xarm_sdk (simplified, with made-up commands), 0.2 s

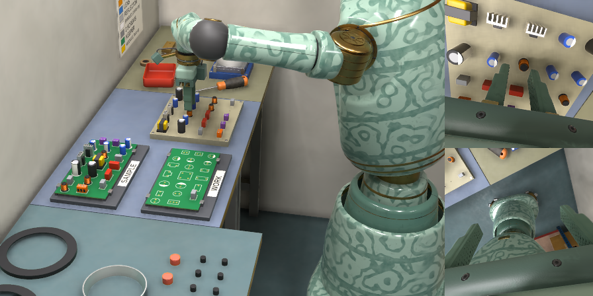R 402 -130 300, 0 0 -100, 0 -100 0, 110. L 548 173 44, 0 1 -100, 22 -98 -1, 28. Base. Camera -228 1787 953, 33 -80 -51, -92 -39 1
right.set_servo_cartesian([401.6, -129.7, 300.4, 180.0, 0.1, 0.0])
right.set_gripper_position(850)
left.set_servo_cartesian([547.8, 173.0, 44.1, -179.6, 0.2, 12.5])
left.set_gripper_position(214)
base.move(0.0, 0.0, 0.0)

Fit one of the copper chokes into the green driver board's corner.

right.set_servo_cartesian([401.5, -129.4, 300.4, 180.0, 0.1, 0.0])
left.set_servo_cartesian([552.5, 167.3, 35.5, -179.9, -0.1, 12.5])
base.move(0.1, -0.1, 0.0)
